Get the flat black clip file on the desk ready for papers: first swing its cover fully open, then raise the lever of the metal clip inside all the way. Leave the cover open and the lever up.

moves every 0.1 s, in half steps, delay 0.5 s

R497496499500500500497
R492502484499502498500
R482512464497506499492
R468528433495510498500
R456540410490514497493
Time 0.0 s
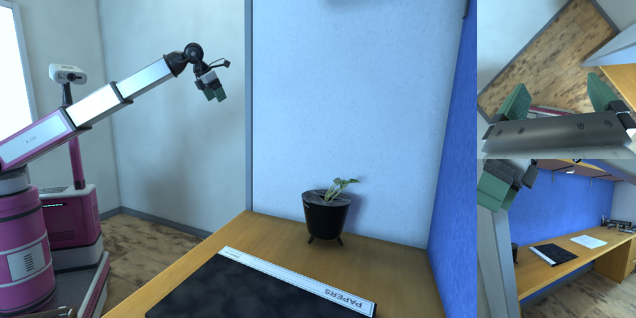C512 R478491509540587530549507413094e436459495

R451548390490516495500
R452552383489518494493
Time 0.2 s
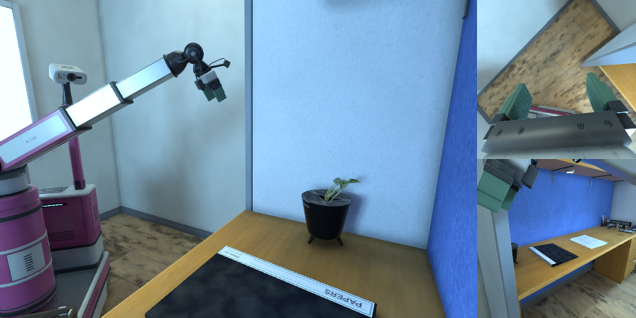C512 R477491508541587529548506413083e435459495

R457556379489518494500
R461558378489518494493
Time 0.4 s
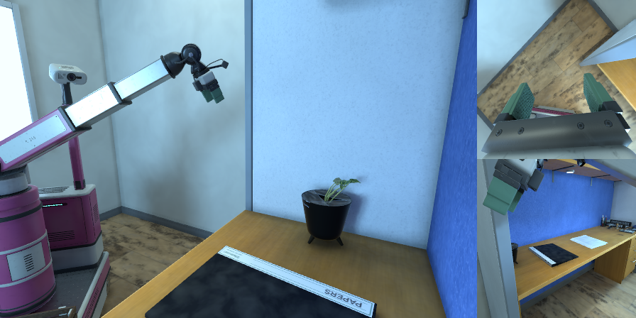C512 R475494503542587527546505411083e432462491

R467560376489518494500
R471560376489520494493
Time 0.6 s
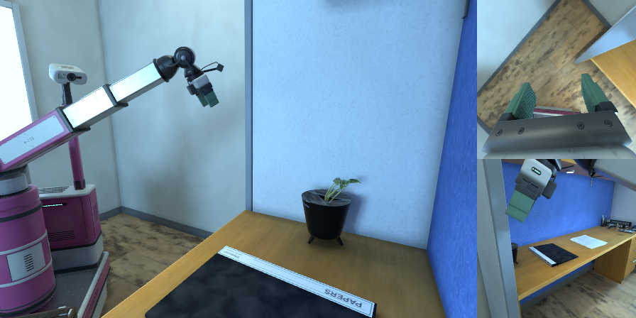C512 R470499492544587521541501409076e426467484

R476562376491520493500
R480562377491518493493
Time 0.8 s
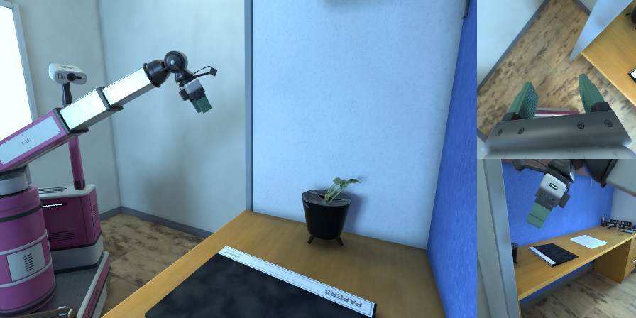C512 R466505480548587515535497407069e420473476

R484564377491518493500
R491564377489518494494
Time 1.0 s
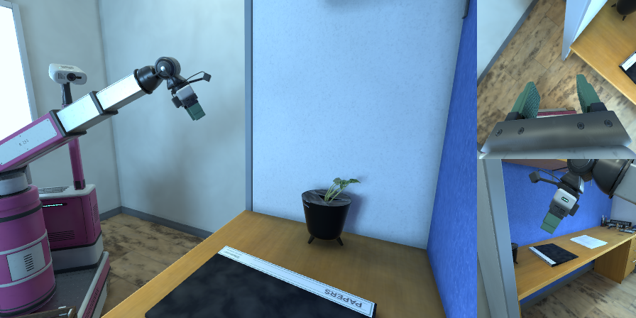C512 R462513465551586507528492404055e415479468

R495564377491516493500
R497564377491516493494
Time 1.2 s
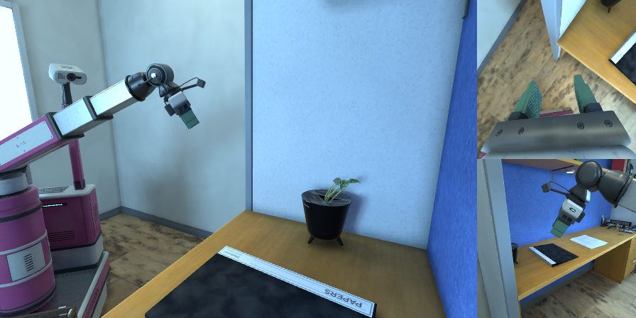C512 R460518455553585503522489403055e412485460

R502568377491516493500
R504566378489516494500
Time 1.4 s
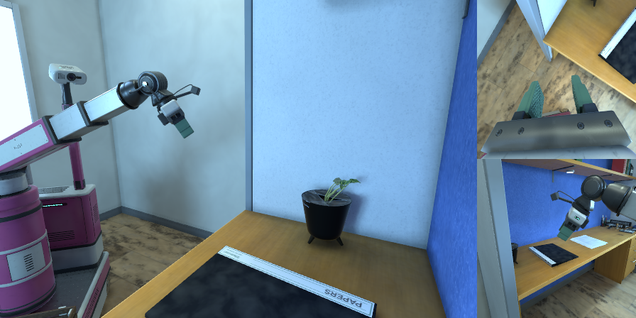C512 R459524443555584497516486402048e409492451

R509568379488514492500
R513568379490512491500
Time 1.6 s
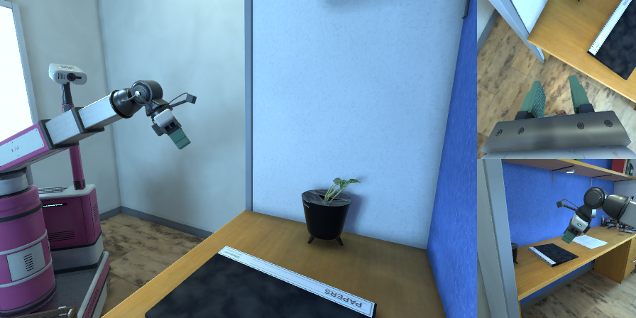C512 R458531431556582491510482402042e408498443

R516568380491512493500
R520566381489512494497
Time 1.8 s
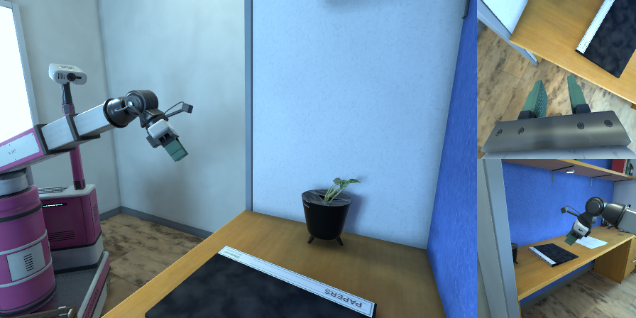C512 R458538418558580485504479402036e408505435

R521566384489510494500
R523566388489510494500
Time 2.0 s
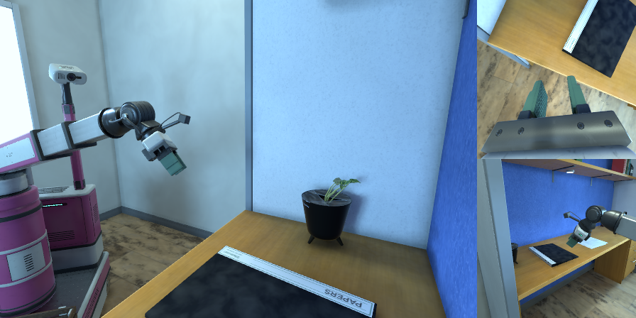C512 R459545406559578479499475403036e408513426

R521556404492508495500
R518544424492506497500
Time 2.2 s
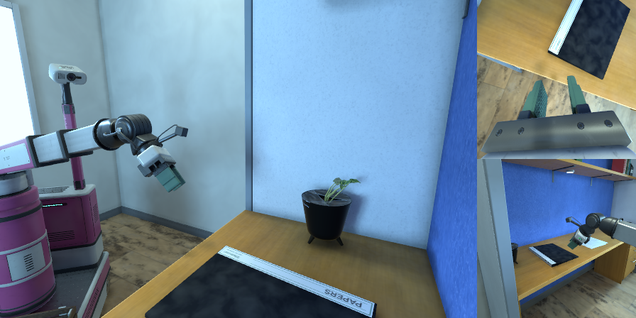C512 R461553394560576475495472404036e410520418

R510524455495504498500
R504510481
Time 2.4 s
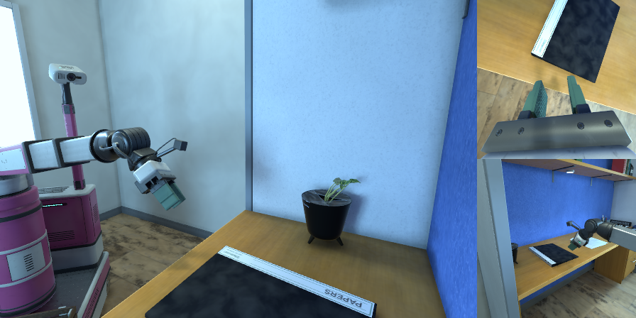C512 R463560382561573470490469406033e412527409

R499498496
hold
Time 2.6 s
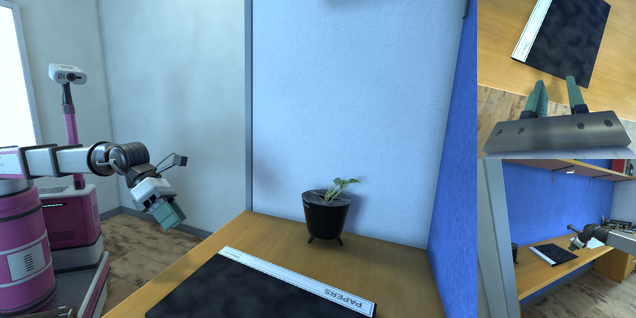C512 R465566372561571465487466407033e414534402

hold
hold
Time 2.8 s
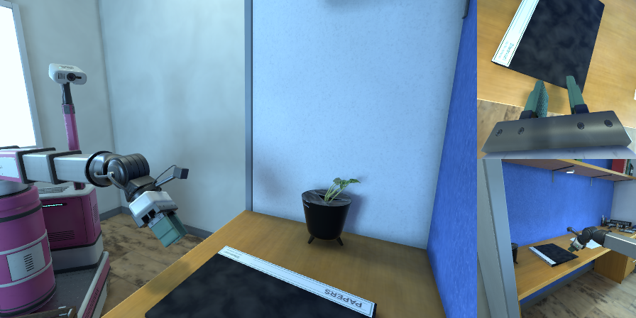C512 R467570367561570463485464408033e416537398

hold
R499496498
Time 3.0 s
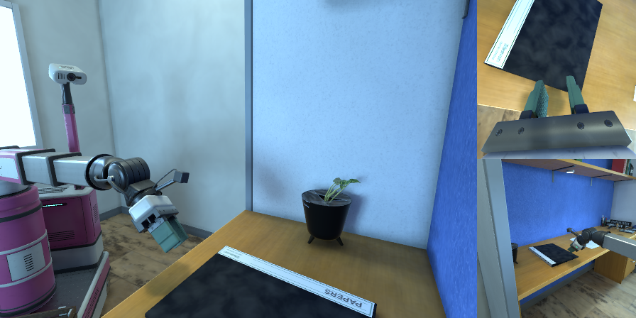C512 R467570366561570463485464408033e416537398

R497494499
hold
R497496499
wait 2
R505508507484486504500
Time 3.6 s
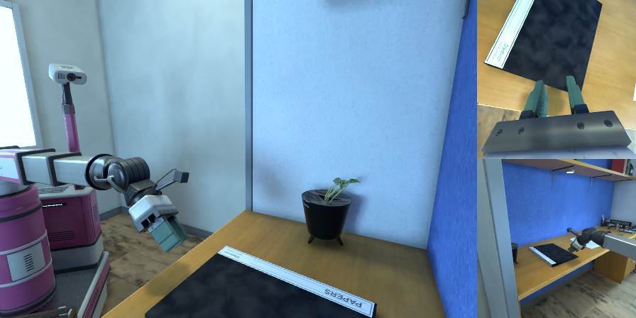C512 R467570366561570463485464408033e416537397

R512520515466472511500
R518534523449458518500
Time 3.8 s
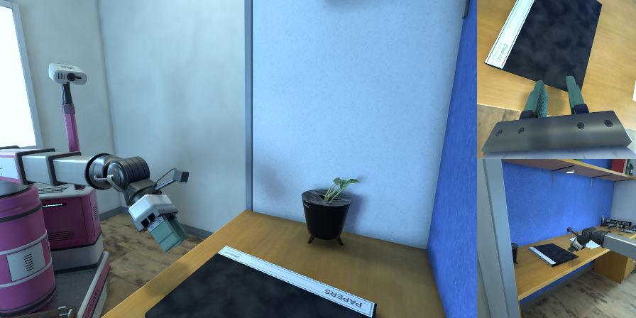C512 R467569366561570463485464408033e416537398

R522540528440450521500
R523542532435446521500
R523542532435446521500
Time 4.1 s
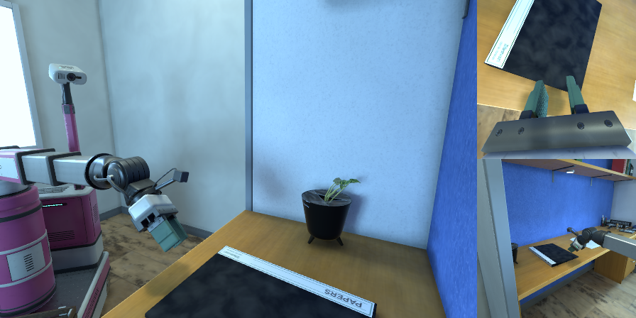C512 R467570367562569462488461409033e416538398

R524544527441452521500
R523542521451460517500
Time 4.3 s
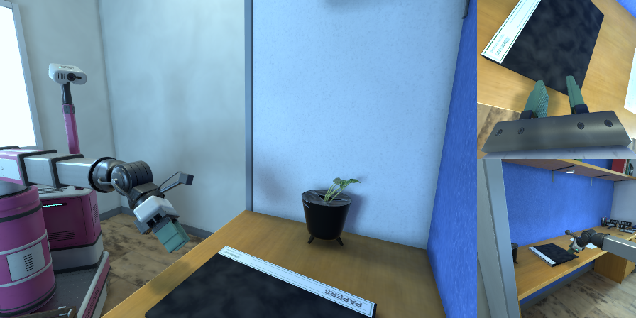C512 R469573369563566459503446416033e417542401

R518534508469474510500
R510526498
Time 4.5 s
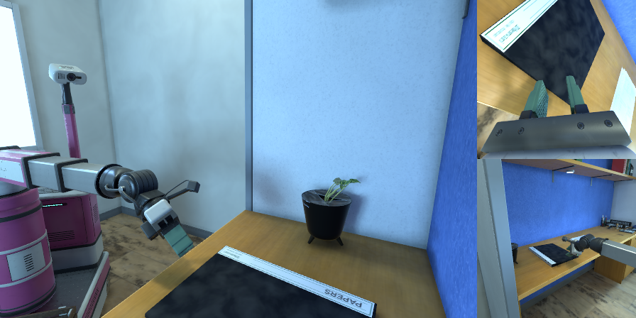C512 R472578372566561457522429433033e418548405

R505514496
hold
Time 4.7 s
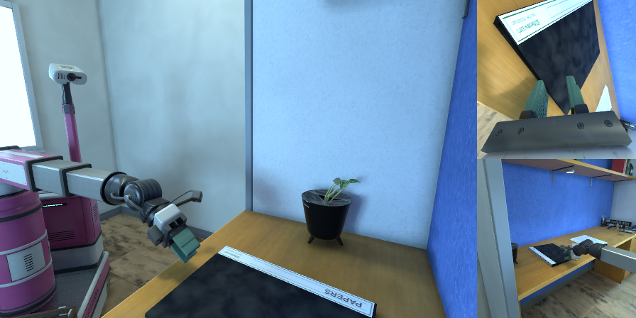C512 R474583375570557456538419455033e418554408

hold
R510502492
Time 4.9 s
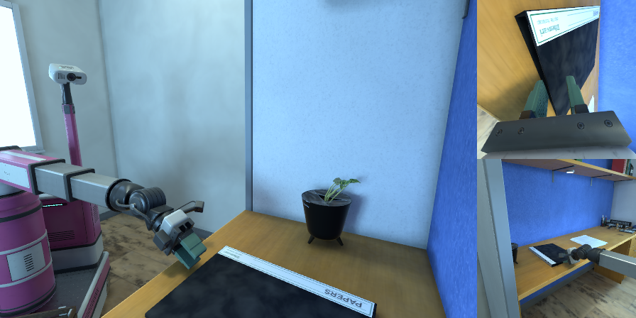C512 R476587377572554457545416470033e419559409

R518500485
R519500484
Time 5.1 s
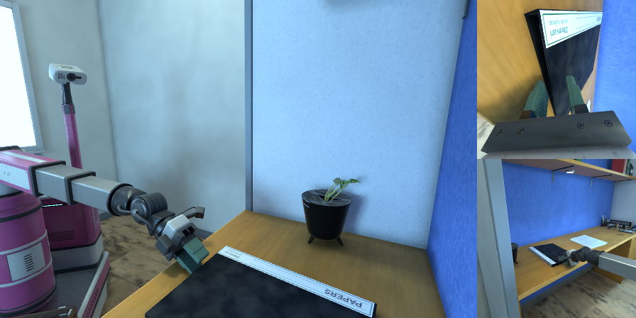C512 R477588376572554457546416471032e420560409

R515498488499500498500
R508494493496498495500
R507488495492496490500
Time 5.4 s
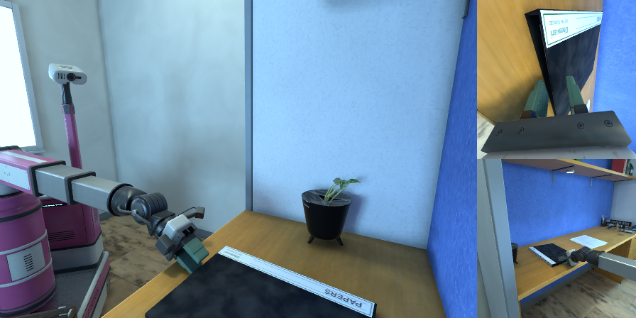C512 R477588376572554457546416471033e420560409

R502482499490490487500
R499478503488482485500
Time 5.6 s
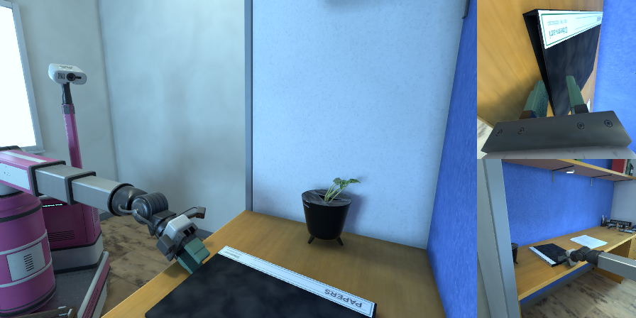C512 R478588375572554457546416471033e422560408

R497478503483476485500
R498478505480474488500
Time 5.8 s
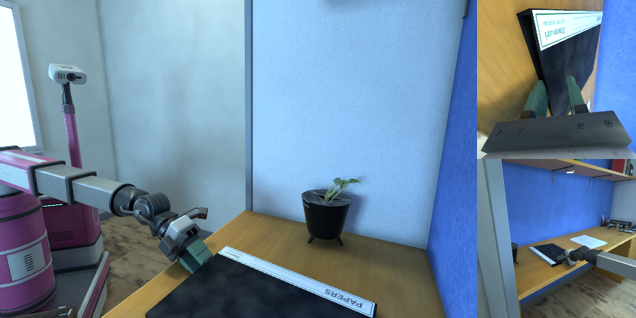C512 R479588374572554456546416471033e423560407

R498476507477474492500
R499472509475472497500
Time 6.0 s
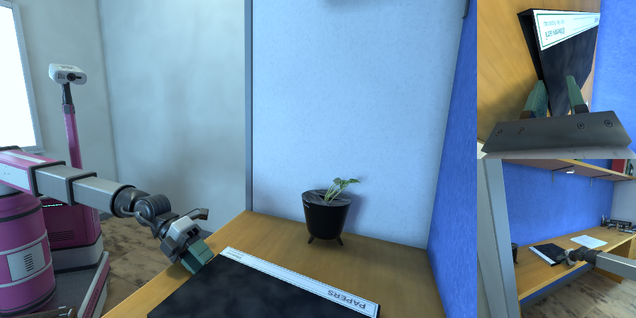C512 R480587374575550456543413475034e422561407

R501468513471468503500
R502464516467466509500
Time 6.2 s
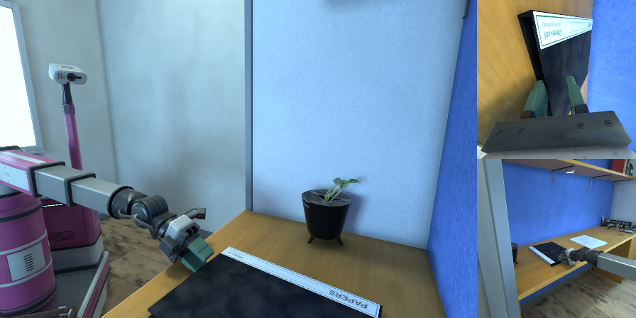C512 R480585374580544459541410482034e419562406

R505462517460468513500
R508458521455472516500
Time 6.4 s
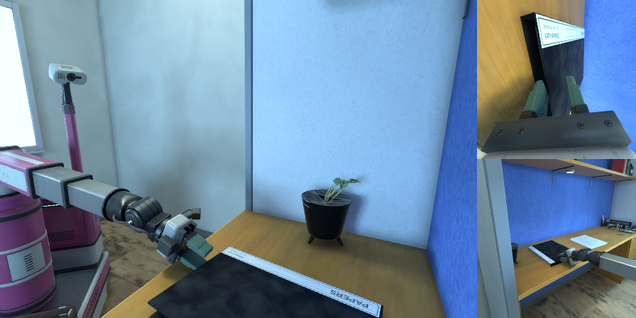C512 R480583375585539464538408492034e417563405

R511458524448476520500
R514456525442480522500
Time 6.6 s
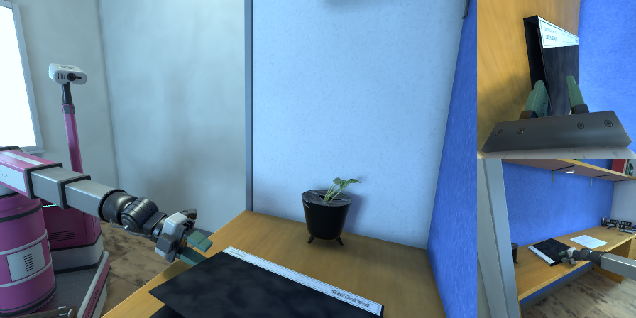C512 R480581376589535469538407504034e415561403

R518454525441482525500
R522454530443486529500
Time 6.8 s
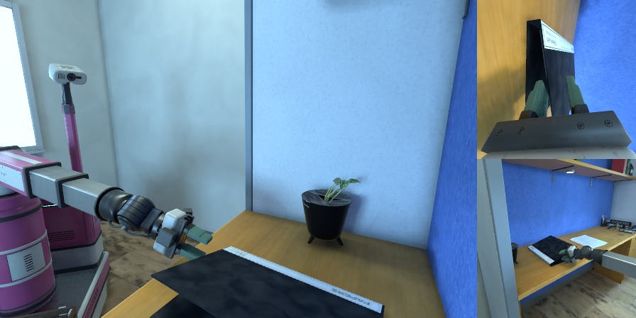C512 R481577378591535476540410519034e415558403

R528456534445490534500
R533460536446494538500
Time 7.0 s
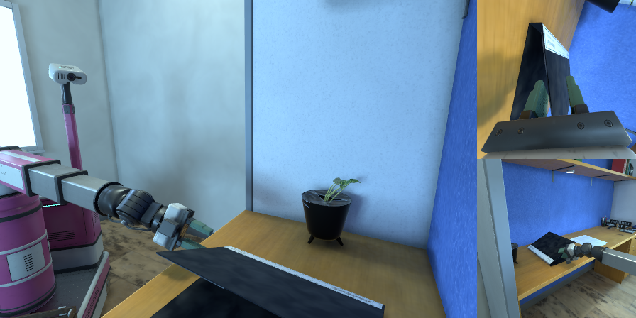C512 R482572381590537478543420542033e416554404

R541466533452498538500
R545472528460500535500
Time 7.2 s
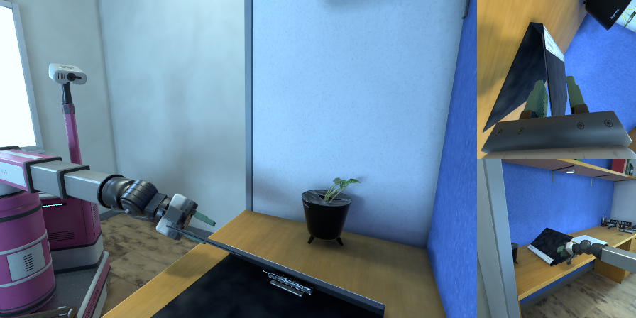C512 R483569383589539476545431556033e419549407

R546480519467502532500
R544484515472502528467
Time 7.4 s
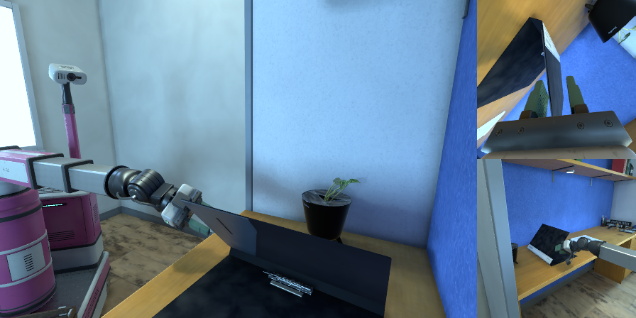C512 R486565386586543472549449571033e423543413

R537488513481502522500
R527492513487500516500
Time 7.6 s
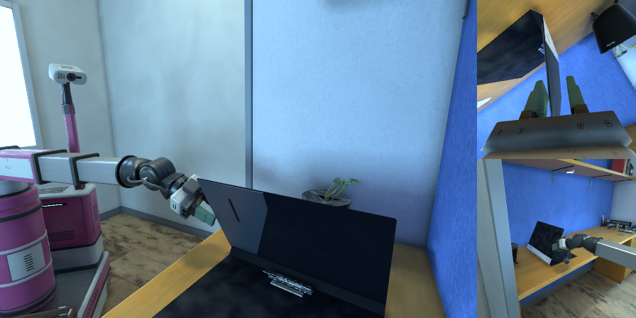C512 R490561390580549465553470579033e430538419

R512496508493500509500
hold
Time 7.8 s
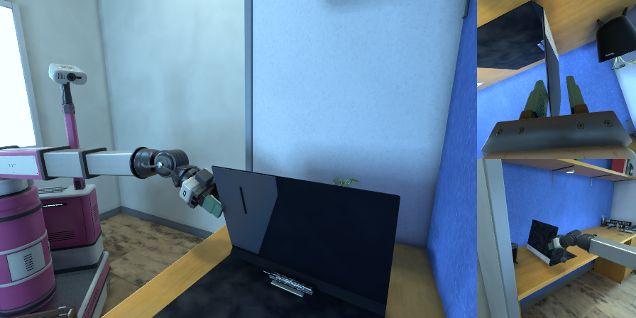C512 R496559393572554457556491582033e437534424

hold
hold
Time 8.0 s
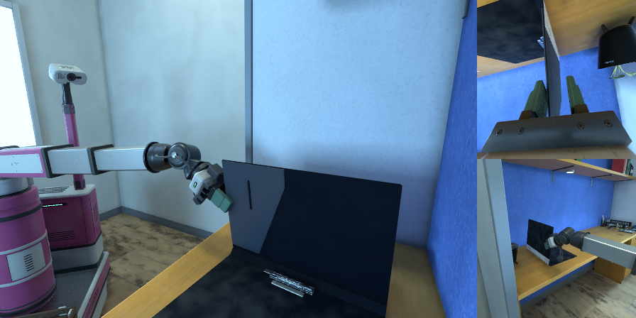C512 R499558394568556452557500582013e444532427

hold
hold
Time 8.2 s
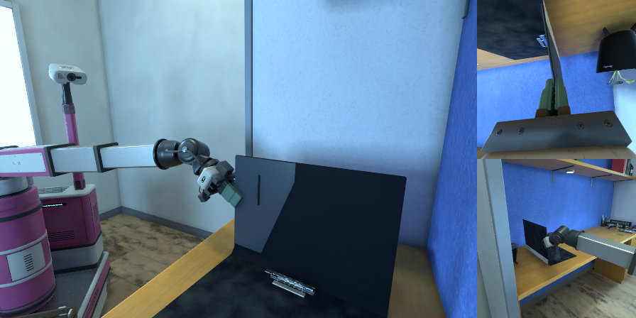C512 R501557395565557450557507582003e446532429

hold
R489496498503498501500
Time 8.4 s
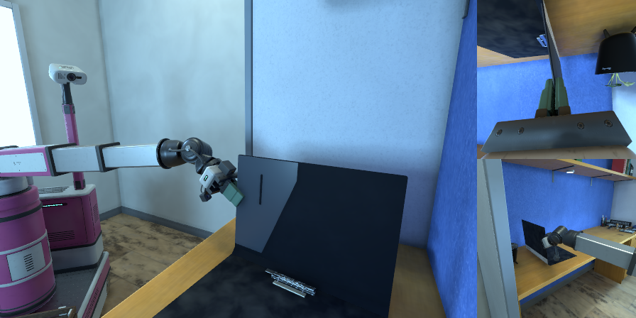C512 R502557396565556449557508582003e446532429

R478496498503494501500
R459496494501490502500
R446498493501488502500
R428498492501484502500
R419498491499482503500
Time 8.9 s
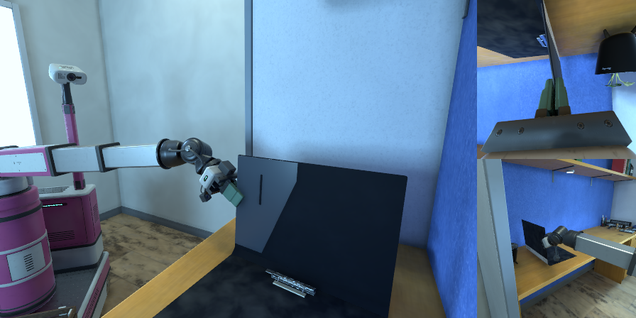C512 R501557396565556449557507582003e446532429

R410498490497480503500
R408498489497478503500
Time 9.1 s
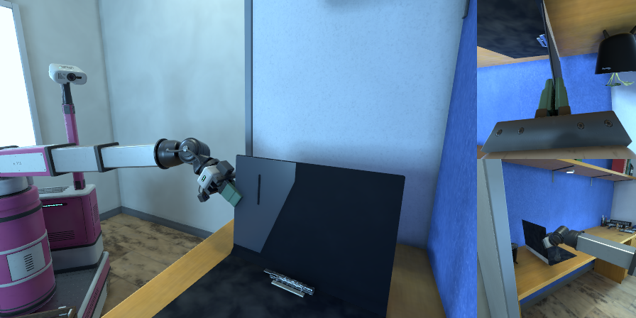C512 R499557395567557451555507583003e442532427

R406498489495476504500
R406498491493478505500
